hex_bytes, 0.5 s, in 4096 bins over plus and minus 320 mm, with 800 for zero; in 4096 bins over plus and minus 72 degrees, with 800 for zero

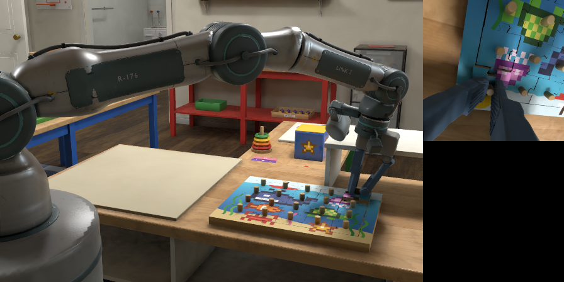R 328 418 1075, -15 99 7, -89 -16 43, 9. Base. Camera 461, 0 27 96, 100 0 0

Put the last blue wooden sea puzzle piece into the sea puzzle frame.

80180E82A7FB7F47FFFFF800800800
